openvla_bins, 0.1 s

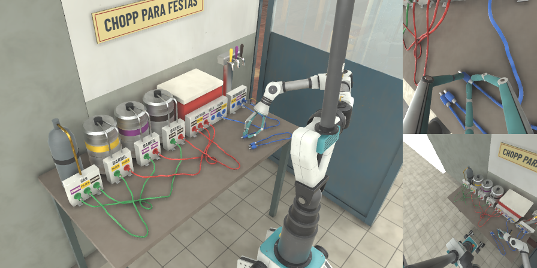R 259 4 1904, -44 85 29, 70 13 70, 18, tips 0 -23 199, 10 5 199, -11 5 198. Base. Camera 1973, 1 -79 -61

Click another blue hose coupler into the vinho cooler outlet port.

127 118 120 128 131 130 1 128 128 128 128 128 128 128 128 128 128 128 128
